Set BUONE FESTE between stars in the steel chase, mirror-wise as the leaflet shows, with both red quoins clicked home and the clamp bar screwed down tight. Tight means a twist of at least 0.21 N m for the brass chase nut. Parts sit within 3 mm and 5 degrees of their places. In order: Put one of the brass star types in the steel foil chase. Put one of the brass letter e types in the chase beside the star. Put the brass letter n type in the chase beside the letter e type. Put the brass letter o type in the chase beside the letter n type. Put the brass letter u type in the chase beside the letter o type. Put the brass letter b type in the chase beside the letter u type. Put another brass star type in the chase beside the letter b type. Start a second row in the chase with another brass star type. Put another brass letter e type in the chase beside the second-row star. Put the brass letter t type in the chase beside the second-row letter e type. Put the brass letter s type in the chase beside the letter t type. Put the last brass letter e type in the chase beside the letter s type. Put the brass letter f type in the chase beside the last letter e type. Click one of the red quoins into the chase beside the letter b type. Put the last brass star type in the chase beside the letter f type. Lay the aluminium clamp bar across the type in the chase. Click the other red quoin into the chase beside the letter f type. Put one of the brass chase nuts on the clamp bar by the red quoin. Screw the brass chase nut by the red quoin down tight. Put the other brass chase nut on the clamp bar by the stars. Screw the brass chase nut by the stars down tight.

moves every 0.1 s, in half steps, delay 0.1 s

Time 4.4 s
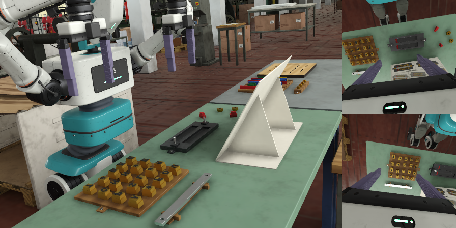C517 R443552491500600500552500585128e372506503 L505556562500600500552500585128e509523629

hold
B501500506
B503500521
R503500501 B505500537
L504500503 B505500544
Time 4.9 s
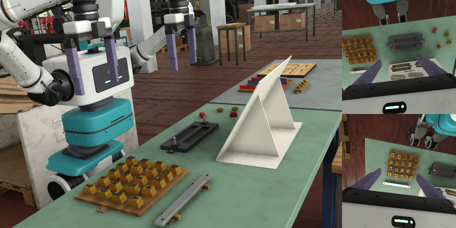C517 R449552492500600500549500587128e375506502 L507556565500600500549500587128e509523631

B505500539
L498500501 B503500524
hold
R497500499 L497500497
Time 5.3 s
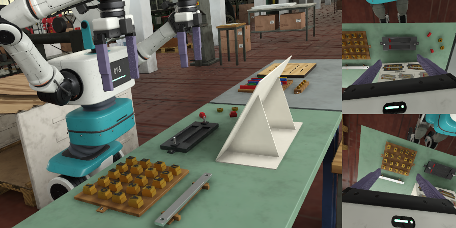C517 R463552496500600500540500592128e390506498 L513557575500600500540500592128e508523642

R497500499
hold
hold
hold
hold
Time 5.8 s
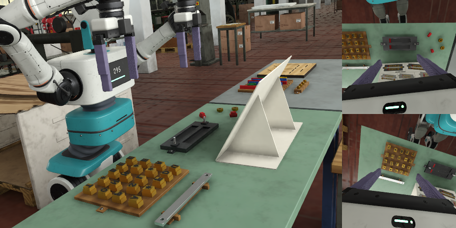C517 R462552495500600500540500592128e390506498 L513556575500600500540500592128e508523642

hold
R497500497500502500500
R492500490499508498500
R484500483499514498500
R478502479501518497500
R472502475501522497500e469508498
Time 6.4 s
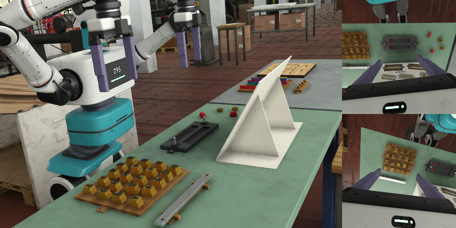C517 R460552493501600500545500589128e387507497 L513556575500600500540500592128e508523642

R467504468501528497500e462510498
R462508466503532497500e459516495
R457514464505534496500e454522493
R454518463505538496500e451526492
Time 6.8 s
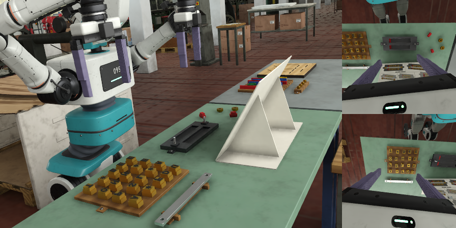C517 R451554486504600501565496576128e377511496 L513556575500600500540500592128e508523642

R453522465507542495500e451532492
R452528468509542496500e450538490
R454536472512542497500e452542489
R458544476512544497500
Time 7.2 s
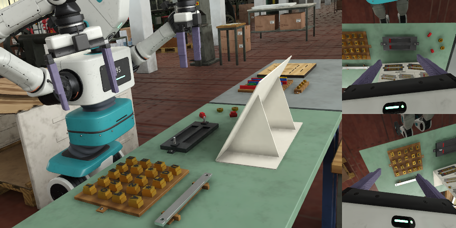C517 R441559478510599505586489551128e365520494 L513556575500600500540500592128e508523642

R465550482514544498500
R472556490517542499500
R482560499520538501500e475564480
R492562506519536503500e484570476
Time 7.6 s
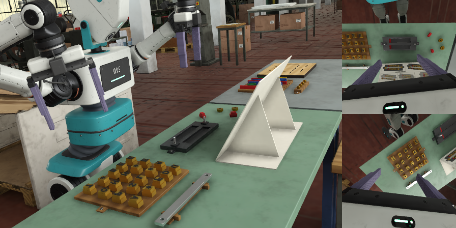C517 R434569475515598512596483522128e358530491 L513556575500600500540500592128e508523642

R502564514519532505500e493568477
R512562523519530505500e502566478
R520558528518526506500e512566476
R528554536515522509500e522562474
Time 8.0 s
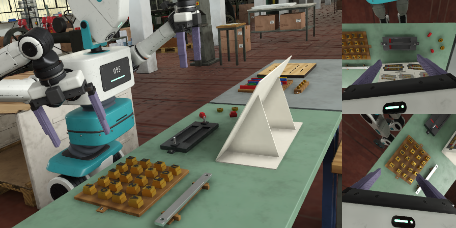C517 R434583478518596523598484493128e356545486 L513556575500600500540500592128e508523642

R535548542513520510500e532554474
R538542545511518511500e539548473
R541536546506514510500e544538475
R541528548503512512500e549528478
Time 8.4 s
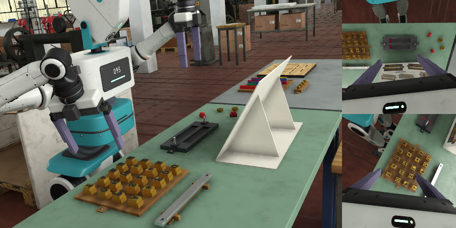C517 R442594487515594530597492476128e363557481 L513556575500600500540500592128e508523642

R540522549500512511500e553522480
R539518547496510510500e551512483 Le501498502
R535514544494508511500e552500485 Le499500498
R532508541491510510500e556496488
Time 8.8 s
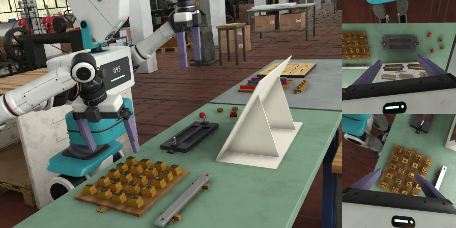C517 R451600498509595529594501467128e377562475 L513556575500600500540500592128e508523642

R527506534489510509500e548490491 Le500502500
R521506530486508508500e543480495
R519502525485508506500e537478495
R515500520484508504500e536478498
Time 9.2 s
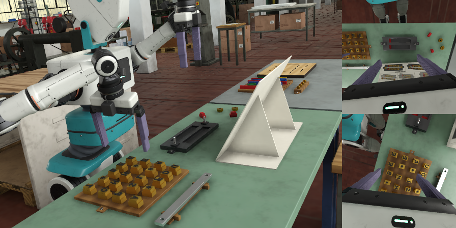C517 R457602506503598519592505460128e388559474 L513556575500600500540500592128e508523642

R512500514486508504500e532480500
R509500511486508504500e526480500
R508500508488506503500e525478503
R506498504489506500500e516482502
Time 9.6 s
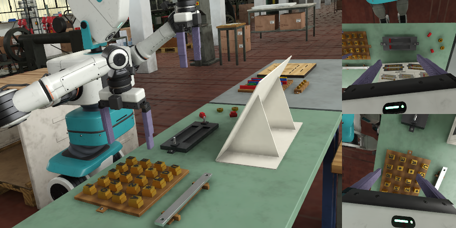C517 R460602509501600509589503455128e393555473 L513557575500600500540500592128e508523642

R503498503489504500500
R502498504492504501500e512486502
hold
R502500499498502501500
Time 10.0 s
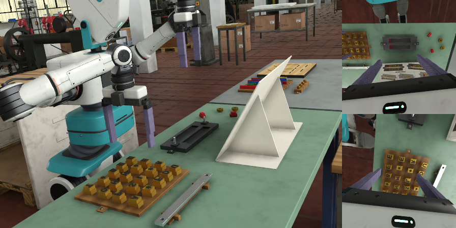C517 R461601510500600501587500451128e397551474 L513557575500600500540500592128e508523642

hold
R500500500
hold
hold
R500516500500498500460
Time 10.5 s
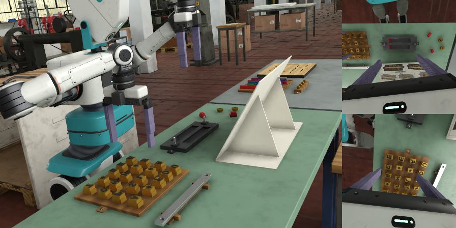C517 R461601510500600500587500450128e397551474 L513556575500600500540500592128e508523642

R500536500500498500460
R500552500499500498460
R500558500
R500548500502500499460
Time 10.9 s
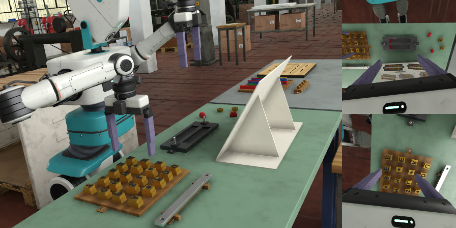C517 R461610510500600500587500451111e396553474 L513556575500600500540500592128e508523642

R500534500502500499460
R500518500500500500460
R500506500500500500474
R501502502
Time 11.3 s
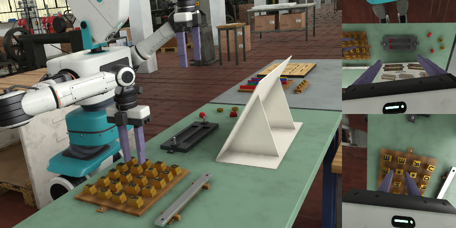C517 R461617510500600500587500451035e395556473 L513556575500600500540500592128e508523642

hold
hold
R500500500
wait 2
R497520499498500501500 L505516524500520500460e509498531
R497538499498502501480 L512534551500542500460e515498567
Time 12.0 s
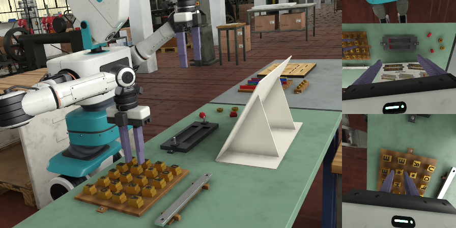C517 R461617510500600500587500451035e395556473 L513557575500600500542500591128e508523642

R500526500 L520550579500562500460e515500598
R500508500 L521562593500576500500e508502614
L522568601501582502460e509520615
L524570605501586502460e512546608
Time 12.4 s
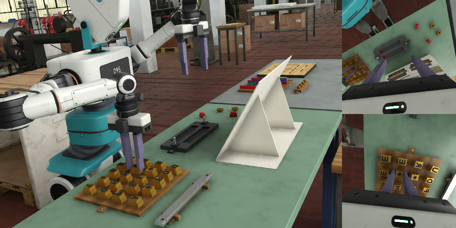C517 R460622510500600500587500450025e395558473 L517569593500600500581500559088e511523662

L526570604500588500460e510562602
L523570603502586499460e502566599
L523570603502586499469e491566594
R500496500 L526570604503586501500e479560591
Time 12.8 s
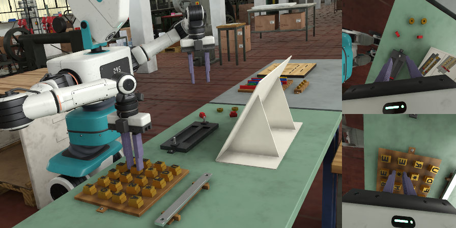C517 R460622510500600500587500450024e395558473 L523585616500600499600500496048e513535686

R500472500 L526570604503586501500
R504448505e507478501 L523570603502586499500
R521444530e541468505 L522568601500584500500
R544454560e577468507 L521562593500580500500
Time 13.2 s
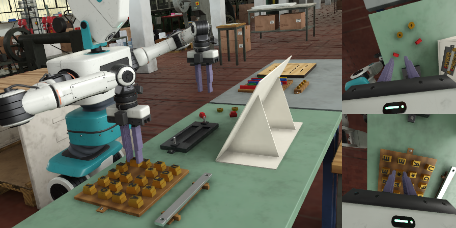C517 R461615511500600500587500450024e396555473 L528601639500600500577500436038e506549706

R560474581e605470517 L517550573502564499500
R569492593e614470529 L512532549502542499500
R572500596 L505516524502522499500
R571500598501502497500
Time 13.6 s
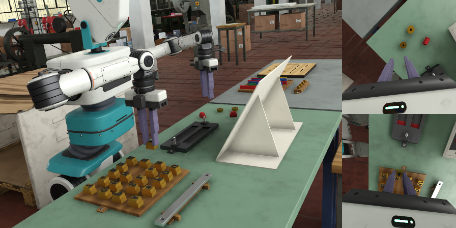C517 R475610529499600499587500450024e418548478 L532610653500600500544500410038e497556718

R572500600 L500500500
R574500599
R573498598e590486575
R571498598501502497500e581488581
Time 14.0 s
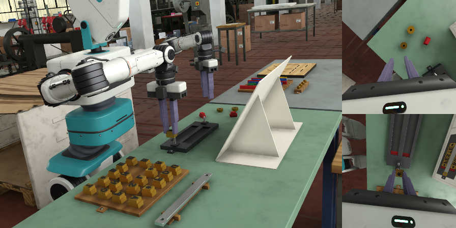C517 R491610551499600499586500449024e442545491 L532611654500600501543501410038e497557718

R573500598e575494588
R573500598
R573500598
R572502596
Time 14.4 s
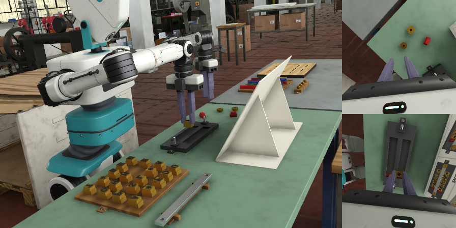C517 R509610575499600499586500448024e463544517 L532611654500600501543501410038e497557718

R566514587
R557528574501502497500
R535538542
R514540514
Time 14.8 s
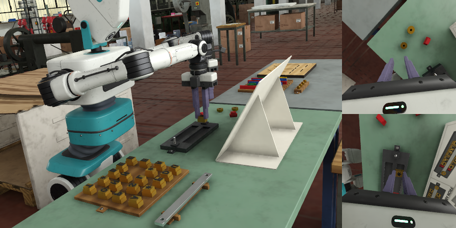C517 R520615591499600499585500448024e471548536 L532611654500600501543501410038e497557718

R506528498
R503512497502500499500
hold
R499498498
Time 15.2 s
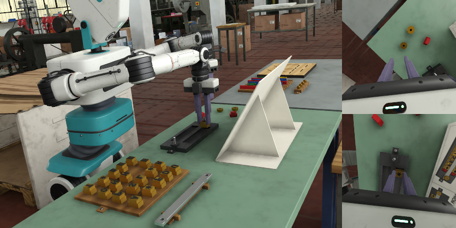C517 R521619591500600500585500448024e471550535 L532611654500600501543501410038e497557718

hold
hold
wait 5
R503502503
R504508505
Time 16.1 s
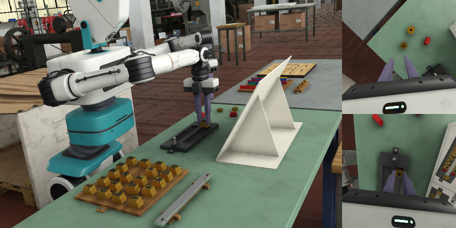C517 R521619591500600500585500448024e471550535 L532611654500600501543501410038e497557718

R504516505
R503518503
R501512502
hold
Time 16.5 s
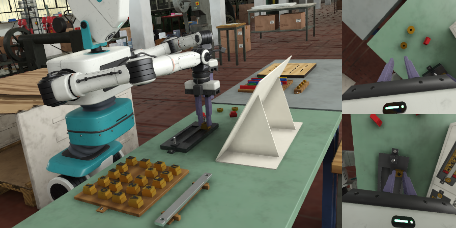C517 R522622592500600500585500448024e471552536 L532610654500600501543501410038e497557718

hold
R501500502
R501500502500500500514
R501500502500500500509
hold
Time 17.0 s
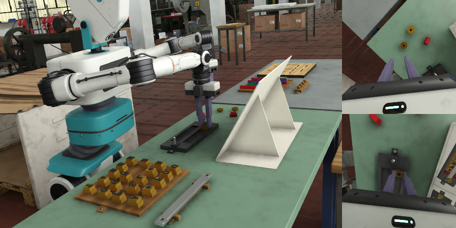C517 R522622592500600500585500448028e472552537 L532610654500600501543501410038e497557718

hold
hold
hold
R500496500
R499476498
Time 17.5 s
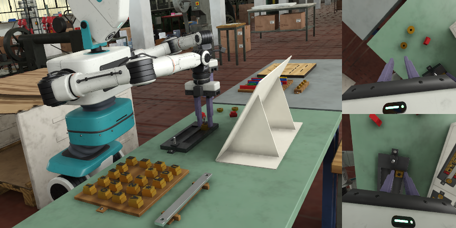C517 R522622592500600500585500448033e472552537 L532610654500600501543501410038e497557718

R494454492
R472454464
R450468432
R437484411
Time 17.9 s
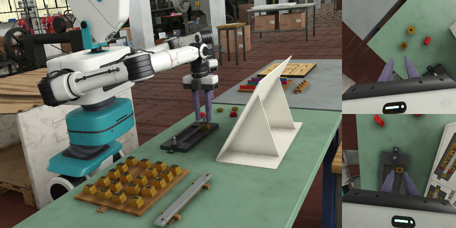C517 R518614587501600500585499448033e468546526 L532611654500600500543500410038e497557718

R431494405
R428500404
R427502402e434496404
R427500402e425498408
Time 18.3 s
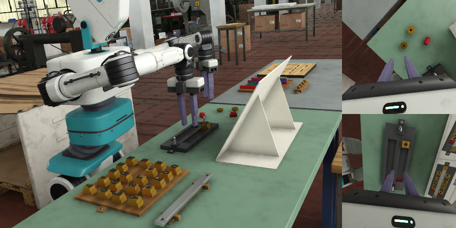C517 R505613569501600500585499448033e459546509 L532611654500600500543500410038e497557718

R428500404e419504414
R428502404e411506420
R427502402e403508428
R427500402e398512436
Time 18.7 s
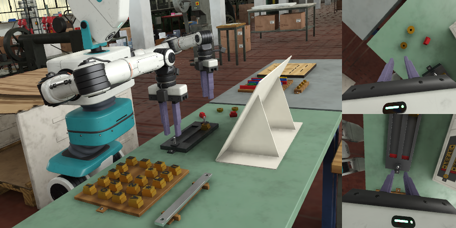C517 R487613545501600500585499448033e435546485 L532611654500600500543500410038e497557718

R428500404e393516445
R431502407e390520455
R437504416e397520467
R457516442
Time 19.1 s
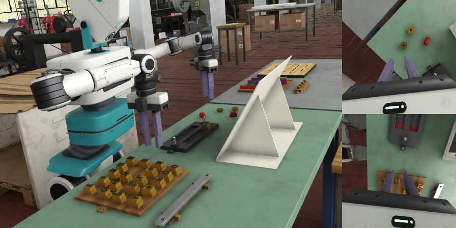C517 R471613525501600500585499448033e410551475 L532611654500600500543501410038e497557718

R478528472
R494522490
R498508496
R499502498500500500500
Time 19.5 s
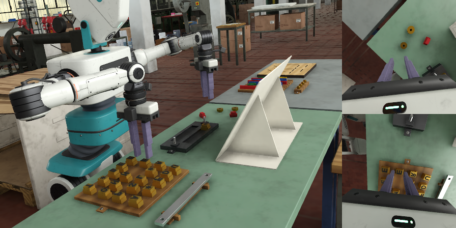C517 R467617519500600500585500448033e406553474 L532611654500600501543501410038e497557718

hold
hold
R500518500
R500534500498500501482
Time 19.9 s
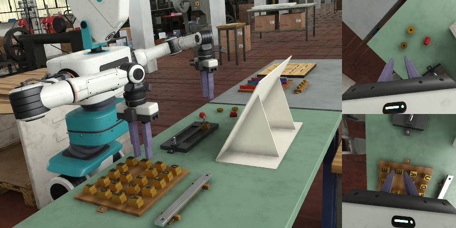C517 R467617519500600500585500448033e406553474 L532611654500600501543501410038e497557718

R498526501
hold
R500500500
hold
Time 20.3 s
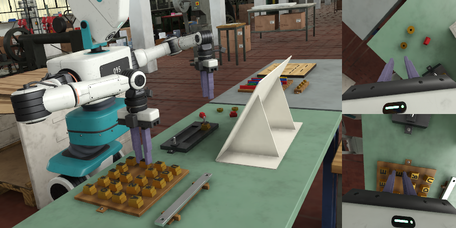C517 R466622519500600499585500448024e407555474 L532611654500600501543501410038e497557718

hold
R500496500
R500474500
R504450505
R522444528
